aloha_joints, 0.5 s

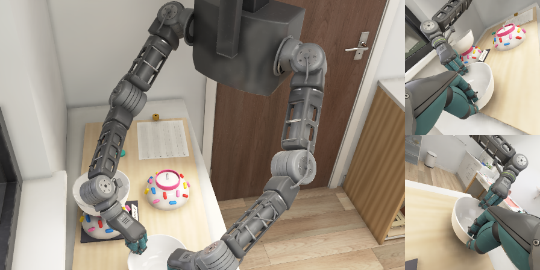R joints 53 4 -53 41 82 -64 -74, 612 16 86, 1 8 -100, 0 100 8, 1, tips 15 40 124, 24 56 126, 6 56 126, -10 40 64. L joints 48 19 -35 46 79 -81 -88, 615 188 92, 0 -7 -100, 2 100 -7, 0, tips 15 -41 124, 24 -56 126, 7 -56 126, -10 -40 63. Torso joints 457. Base. Camera 1212 577 1183, -67 -39 -63, -54 84 4
[0.832, 0.340, -0.611, 0.795, 1.378, -1.408, -1.539, 0.00, 0.015, -0.041, 0.124, 0.024, -0.056, 0.126, 0.007, -0.056, 0.126, -0.010, -0.040, 0.063, 0.928, 0.069, -0.917, 0.709, 1.432, -1.123, -1.300, 0.01, 0.015, 0.040, 0.124, 0.024, 0.056, 0.126, 0.006, 0.056, 0.126, -0.010, 0.040, 0.064, 0.457, 0.000, 0.000, 0.000]

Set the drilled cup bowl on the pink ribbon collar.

[0.806, 0.415, -0.591, 1.031, 1.387, -1.478, -1.374, 0.00, 0.016, -0.054, 0.119, 0.022, -0.047, 0.123, 0.006, -0.049, 0.123, -0.010, -0.042, 0.057, 0.938, 0.191, -0.946, 0.974, 1.437, -1.181, -1.116, 0.00, 0.016, 0.052, 0.120, 0.022, 0.047, 0.123, 0.006, 0.047, 0.122, -0.010, 0.041, 0.058, 0.459, 0.000, 0.000, 0.000]
